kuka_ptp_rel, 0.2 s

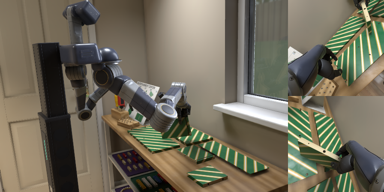R joints 56 56 -81 95 60 -63 -6, 521 -170 898, 1 0 -100, 78 63 0, 3, tips 16 33 124, 17 58 125, 6 45 63, -10 43 56, -22 42 51. L joints 56 26 -66 123 29 -93 3, 422 147 934, 0 0 -100, -91 42 0, 18, tips 15 -23 125, 16 -70 125, 6 -43 74, -10 -40 66, -21 -39 59. Torso joints 590. Base. Camera -383 -1216 1330, 53 83 -20, 83 -55 -6

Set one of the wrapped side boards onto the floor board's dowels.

R: PTP_REL {A1 -1.73, A2 -0.02, A3 0.15, A4 0.57, A5 -1.12, A6 -0.33, A7 1.80}
R: GRIP(0.0)
L: PTP_REL {A1 2.19, A2 -0.14, A3 -0.16, A4 0.36, A5 2.61, A6 0.62, A7 -4.70}
L: GRIP(18.3)
